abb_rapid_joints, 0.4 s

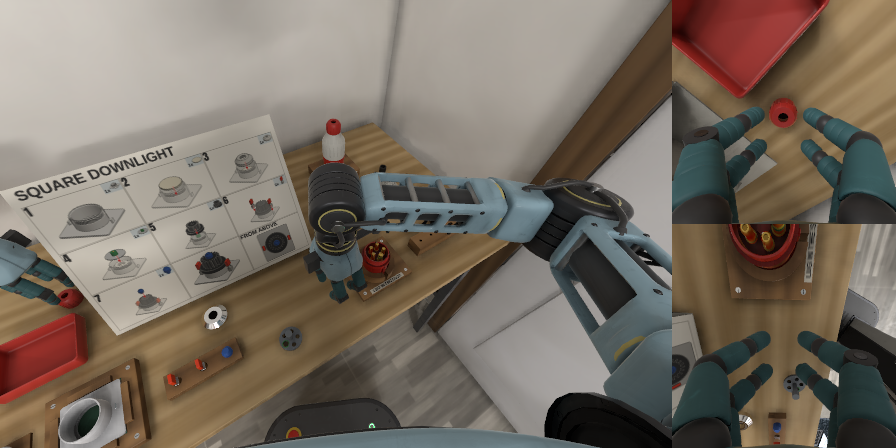R joints 70 26 -81 117 -106 98 61, 355 -30 851, 0 -1 -100, -89 -46 0, 24, tips 19 -20 131, 19 21 131, -19 20 131, -19 -20 131. L joints 68 88 -80 92 -91 78 75, 406 517 824, 0 0 -100, 33 94 0, 35, tips 18 26 131, 19 -26 131, -19 -26 131, -19 26 131. Torso joints 631. Base. Head -6 53. Camera 127 -5 1323, 60 -6 -80, -10 -99 0
T_ROB_R: MoveAbsJ [70.4,25.9,-80.8,116.8,-106.1,98.5,60.9], vmax, fine, tool0;
T_ROB_R: g_MoveTo 24.4;
T_ROB_R: Set_thumb [18.8,-20.1,130.9];
T_ROB_R: Set_index [18.6,20.5,131.0];
T_ROB_R: Set_middle [-18.6,19.7,130.8];
T_ROB_R: Set_ring [-18.6,-19.6,130.8];
T_ROB_L: MoveAbsJ [67.8,88.1,-79.9,92.3,-91.4,78.0,75.0], vmax, fine, tool0;
T_ROB_L: g_MoveTo 35.4;
T_ROB_L: Set_thumb [18.2,25.5,130.9];
T_ROB_L: Set_index [18.6,-26.0,131.0];
T_ROB_L: Set_middle [-18.6,-25.6,131.3];
T_ROB_L: Set_ring [-18.6,25.6,131.2];
Set_torso [631.0];
Set_base [0.0,0.0,0.0];
Set_head [-5.7,52.7];

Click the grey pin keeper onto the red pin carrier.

T_ROB_R: MoveAbsJ [67.6,6.6,-86.9,111.0,-110.8,98.3,72.5], vmax, fine, tool0;
T_ROB_R: g_MoveTo 24.5;
T_ROB_R: Set_thumb [18.8,-20.0,131.0];
T_ROB_R: Set_index [18.6,20.6,130.9];
T_ROB_R: Set_middle [-18.6,19.9,130.8];
T_ROB_R: Set_ring [-18.6,-19.8,130.8];
T_ROB_L: MoveAbsJ [67.8,88.2,-79.8,92.4,-91.4,78.0,75.1], vmax, fine, tool0;
T_ROB_L: g_MoveTo 35.3;
T_ROB_L: Set_thumb [18.2,25.7,131.0];
T_ROB_L: Set_index [18.6,-25.3,131.2];
T_ROB_L: Set_middle [-18.6,-25.8,131.3];
T_ROB_L: Set_ring [-18.6,25.9,131.2];
Set_base [0.0,0.1,0.0];
